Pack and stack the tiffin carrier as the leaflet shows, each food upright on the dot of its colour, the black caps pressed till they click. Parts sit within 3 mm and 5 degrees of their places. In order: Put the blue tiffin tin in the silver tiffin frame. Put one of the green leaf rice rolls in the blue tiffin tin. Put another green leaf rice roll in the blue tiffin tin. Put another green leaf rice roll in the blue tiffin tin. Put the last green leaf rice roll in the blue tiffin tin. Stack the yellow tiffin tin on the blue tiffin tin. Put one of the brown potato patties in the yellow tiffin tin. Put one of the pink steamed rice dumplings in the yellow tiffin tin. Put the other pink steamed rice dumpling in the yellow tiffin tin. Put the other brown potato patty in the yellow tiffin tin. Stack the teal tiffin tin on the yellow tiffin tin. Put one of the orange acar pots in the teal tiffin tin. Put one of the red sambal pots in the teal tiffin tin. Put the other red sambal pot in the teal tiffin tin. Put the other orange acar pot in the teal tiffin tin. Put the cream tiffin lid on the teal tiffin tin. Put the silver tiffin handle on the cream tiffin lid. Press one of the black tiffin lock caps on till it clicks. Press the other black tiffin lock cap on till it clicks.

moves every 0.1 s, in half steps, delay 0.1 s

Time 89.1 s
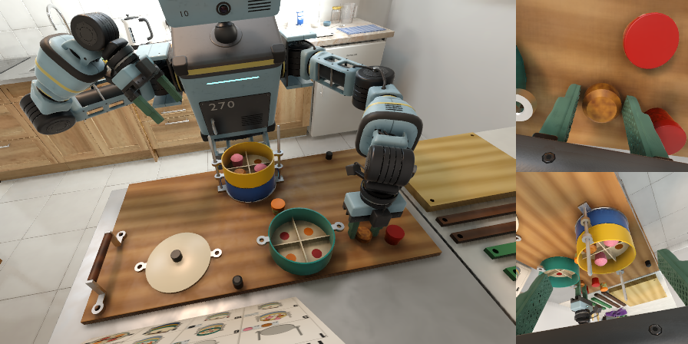C541 R437568399552585493513500599110e347568407 L554630339500600499600500509045e571570414

L500500500500500500494
hold
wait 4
L500500500500500500497
hold
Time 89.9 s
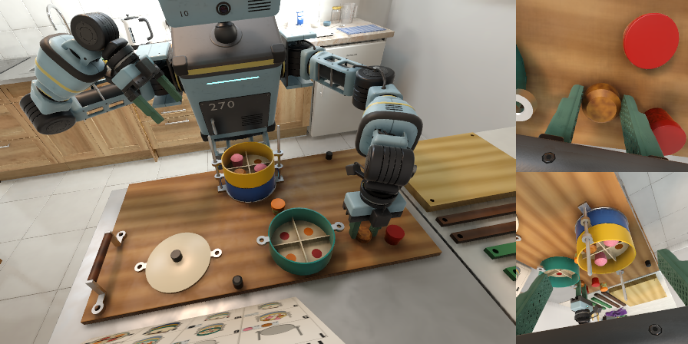C541 R437568399552585493513500599110e347568407 L554630339500600499600500509039e571570414

hold
hold
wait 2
L500490500500502500500e498486499
L497478501
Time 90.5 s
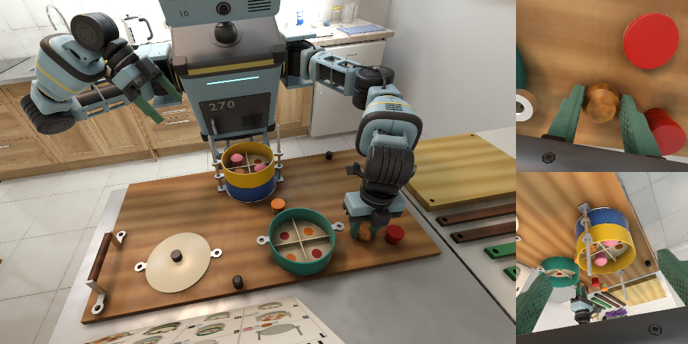C541 R437568399552585493513500599110e347568407 L554630339500600500600500509037e571569414

L493464503500502500500
L489458510500504500500
L471444520500510500500
L448436533501516498500
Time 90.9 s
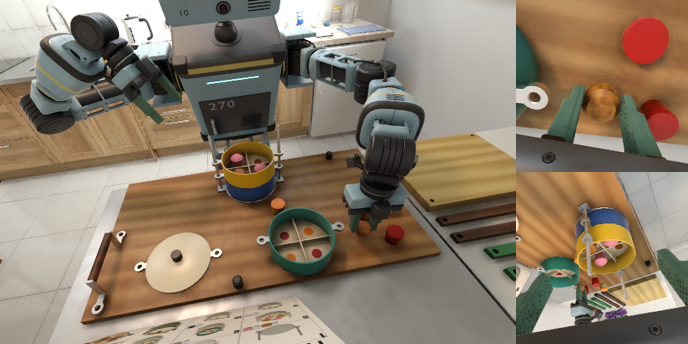C541 R437568399552585493513500599110e347568407 L553623339500600499600500507037e572565414

L430442543501520498500
L421454550500524500500
L418466555502524501500e505474508
L417470556502524501500
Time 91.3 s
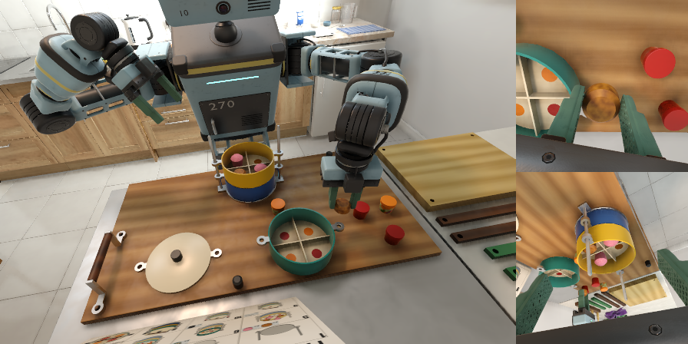C541 R437568399552585493513500599110e347568407 L539611348501600499600499492037e574559416

L419472560500524500500
L423472562500522500500
L427472567502522501500
L431472572502524501500e490476501
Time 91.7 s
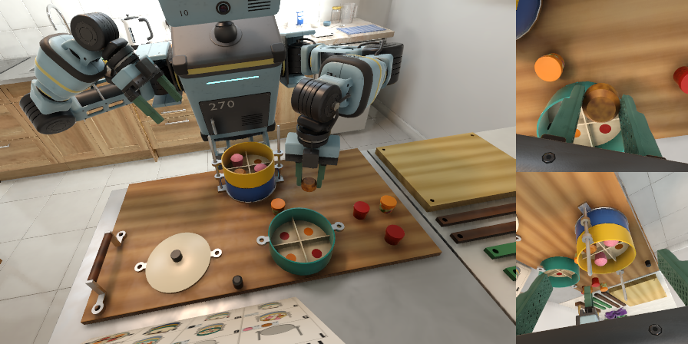C541 R437568399552585493513500599110e347568407 L519604363500600499596499473037e573554417

L436472575500524500500
L438472579500524500500
L440472580502524501500
L443478582502522501500
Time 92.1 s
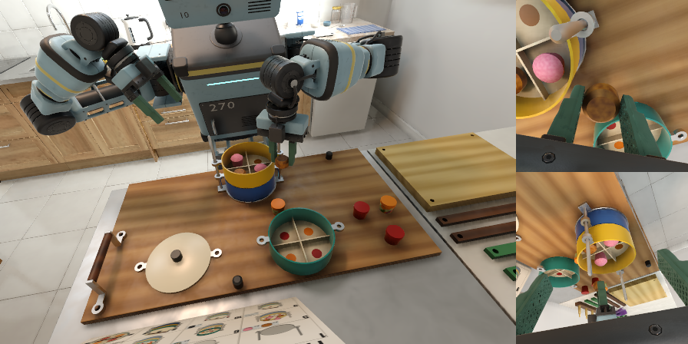C541 R437568399552585493513500599110e347568407 L506598377500600499591499458037e572550417

L447484580502520501500
L451494573500518500500e477484492
L463512555501512498500e479490492
L477526533502506501500
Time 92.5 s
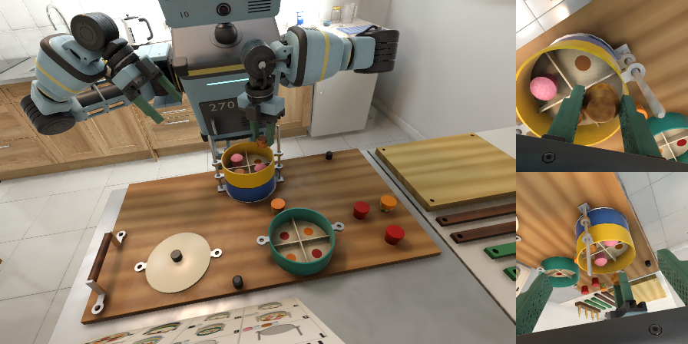C541 R437568399552585493513500599110e347568407 L493595396500600499582499443037e567546415

L490524515502502501500
hold
hold
hold
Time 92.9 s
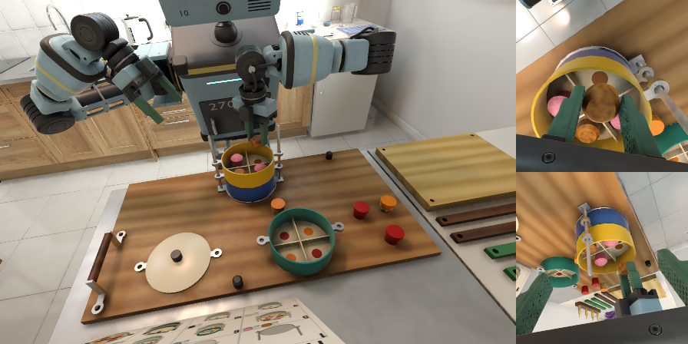C541 R437568399552585493513500599110e347568407 L491599399500600499581500442037e566548415

L497516498
L495536497
L497550498
L498552499
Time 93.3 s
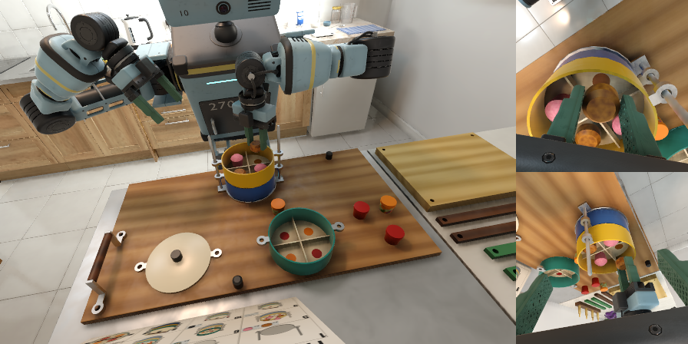C541 R437568399552585493513500599110e347568407 L490605399500600500581500442037e566551413

L500546500
L500534500
L500520500
L500510500500500500506
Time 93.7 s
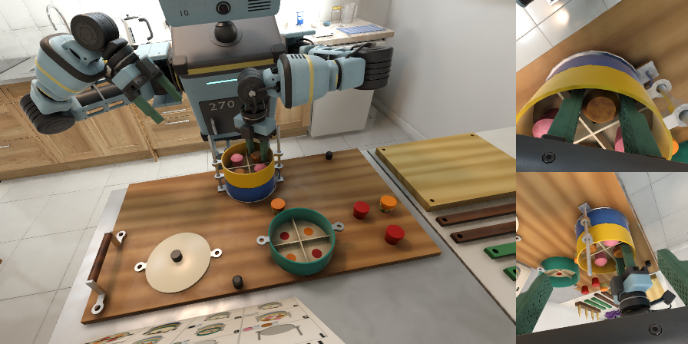C541 R437568399552585493513500599110e347568407 L490613399500600500581500442037e566556412

L500504500
hold
hold
L500470500e501478503
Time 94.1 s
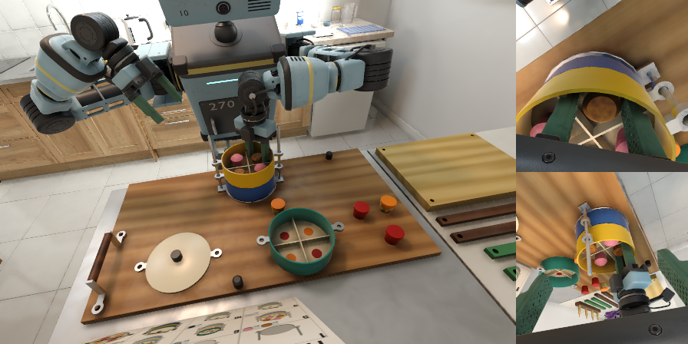C541 R437568399552585493513500599110e347568407 L490613399500600500581500442043e566556412

L501440498500500500481e502464508
L506436487500498500500e502468508
L514448471500494500500e506476509
L524466440500482500500e506488506
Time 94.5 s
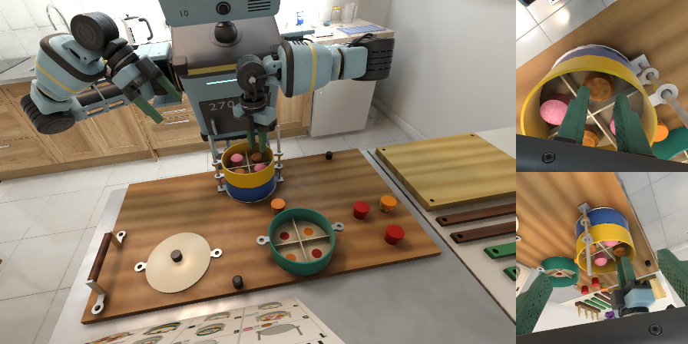C541 R437568399552585493513500599110e347568407 L491602397500600500582500443023e566551414

L533484414500470500500e503498502
L539496401502464501500e500502500
L541500398500462500500
L541508398500462500500
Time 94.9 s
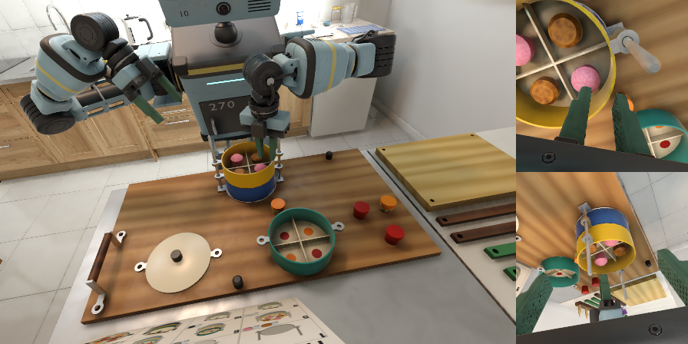C541 R437568399552585493513500599110e347568407 L499599378499600500593501463024e567549414

L539510397500462500500
L539516397498462499500
L538522399498462499500e464512482
L537534405498460499500e456520479
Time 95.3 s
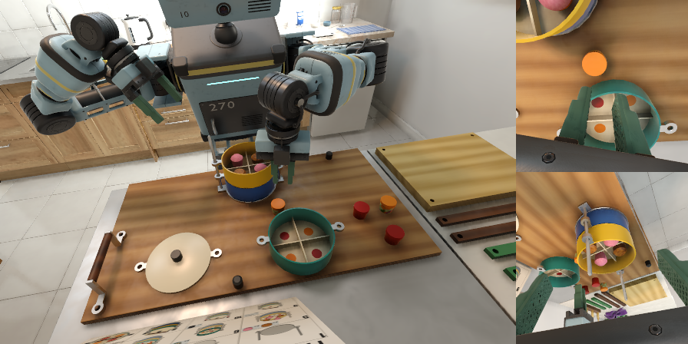C541 R437568399552585493513500599110e347568407 L509602353500600501600500494024e560553410

L531546413497464501500e455530478
L522558436499472502500e463534484
L513556461498482499500e474530488
L505538484498492499500e488518493
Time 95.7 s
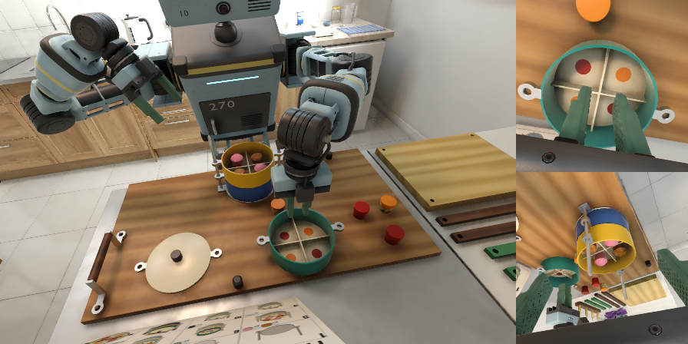C541 R437568399552585493513500599110e347568407 L515613339499600500599501516024e552560407

hold
hold
hold
L498520499
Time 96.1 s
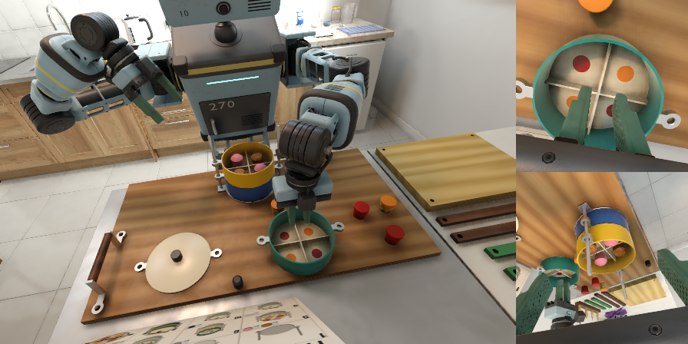C541 R437568399552585493513500599110e347568407 L515615339500600500599500517024e551560407

L498540499
L500554500
L501556498
L500552500
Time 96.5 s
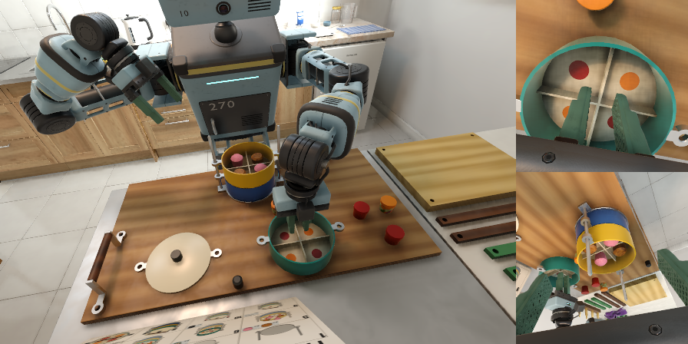C541 R437568399552585493513500599110e347568407 L515624339500600500599500516024e552564406

L500538500
L500520500
hold
hold
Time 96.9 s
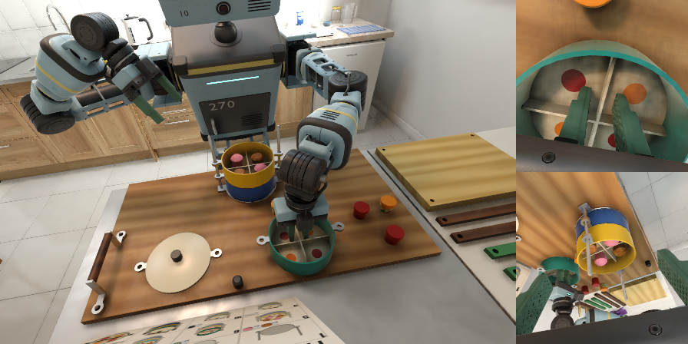C541 R437568399552585493513500599110e347568407 L515631339500600500599500516024e552569406

L498500499500500500476
hold
L500500500
hold
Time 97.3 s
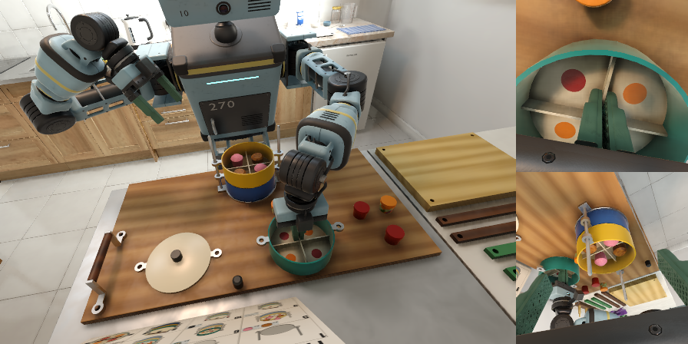C541 R437568399552585493513500599110e347568407 L515631339500600500599500516003e551569406

hold
hold
L496468507
L489436517e515458507
L477414533
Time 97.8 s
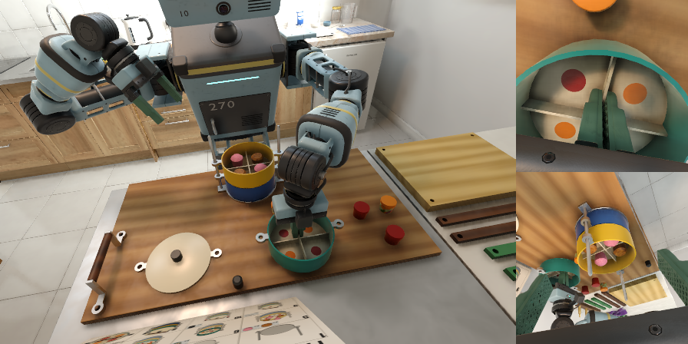C541 R437568399552585493513500599110e347568407 L514626339500600500599500516002e552568406

L467410548
L461412558
L458416563
L457420568501500498500e509448515
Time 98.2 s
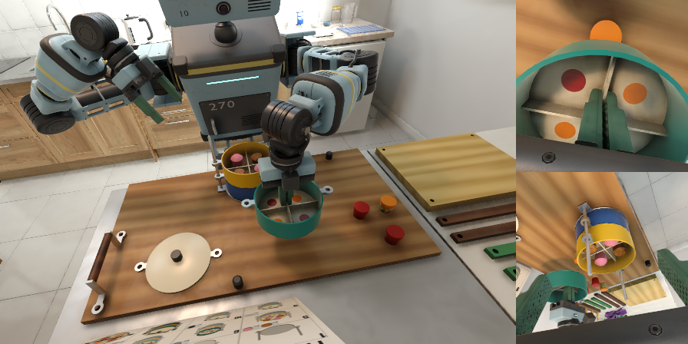C541 R437568399552585493513500599110e347568407 L505606352499600500599501517002e557555409

L458422570
L457424575
L459428576
L460432579
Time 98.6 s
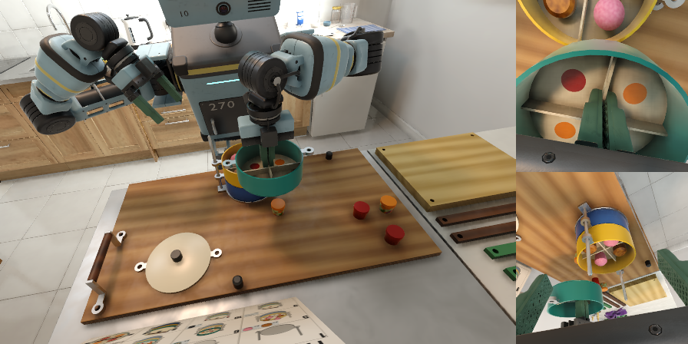C541 R437568399552585493513500599110e347568407 L496589368500600499599500517002e558545412

L460436581e496458514
L458444585500500500500e495456516
L460460586e493466512
L466498573e495488504
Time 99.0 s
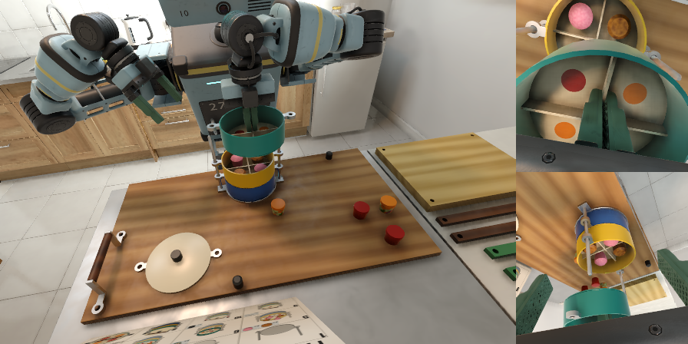C541 R437568399552585493513500599110e347568407 L487578386500600499599500517002e557536415

L472534556e499506497
L484556533e500516493
L493558515
L498538503
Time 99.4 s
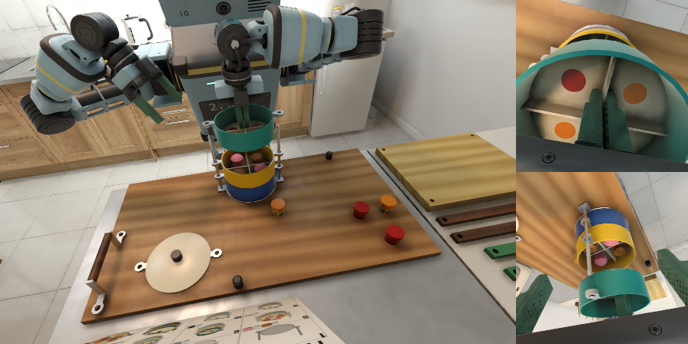C541 R437568399552585493513500599110e347568407 L483588394500600500599500517002e557539414

hold
L500500500
hold
hold
L497502498
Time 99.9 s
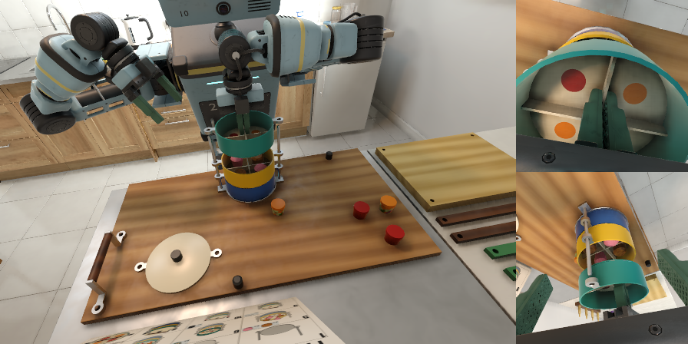C541 R437568399552585493513500599110e347568407 L483589394500600500599500517002e557540414

L494508498
L496510500
L498510499
L501512498
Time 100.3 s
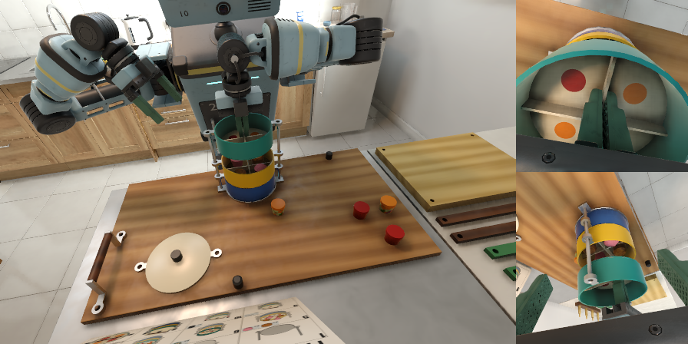C541 R437568399552585493513500599110e347568407 L482591394500600500599500517002e557541413

L500518500
L500528500
L500538500
L500540500
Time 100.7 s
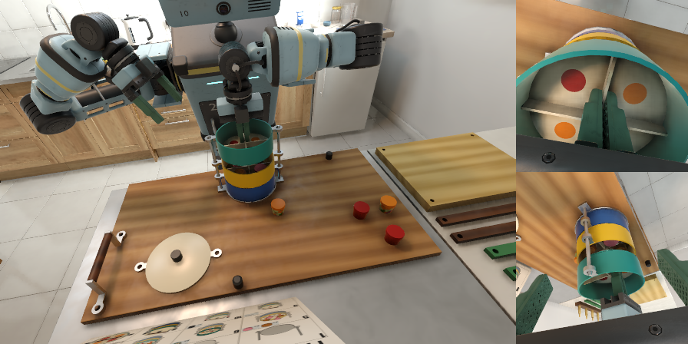C541 R437568399552585493513500599110e347568407 L483596394500600500599500517002e557543412

L500532500
L500518500
hold
hold
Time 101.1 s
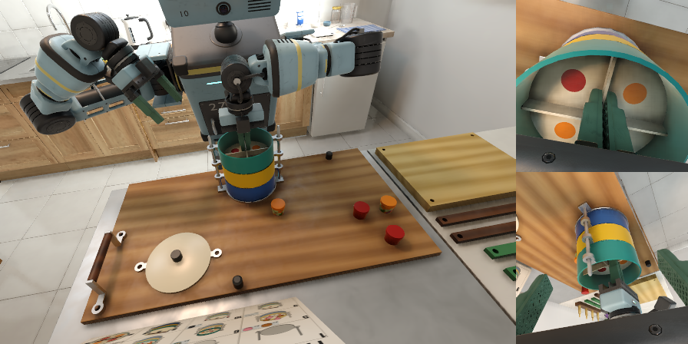C541 R437568399552585493513500599110e347568407 L483602394500600500599500517002e557547411

hold
L500500500500500500513
hold
hold
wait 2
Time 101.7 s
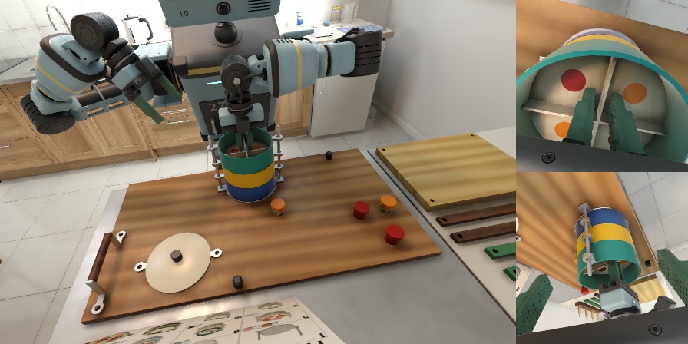C541 R437568399552585493513500599110e347568407 L483602394500600500599500517015e557547411

hold
L500470500
L503438499500500500540e498466511
L511420490500502500500e502458515
L522422481e508464517
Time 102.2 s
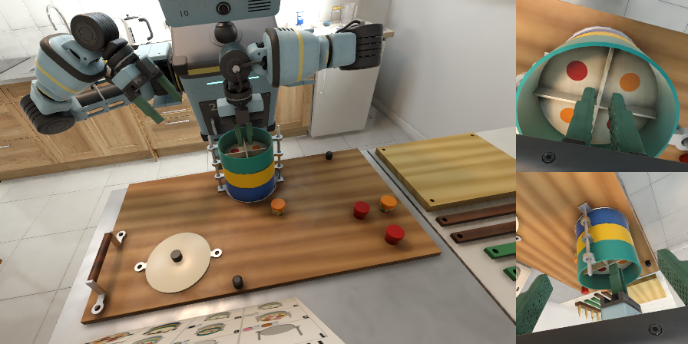C541 R437568399552585493513500599110e347568407 L483591393500600500599500516031e557541413

L540442464
L555468447500502500500
L565496435
L570516431500502500500
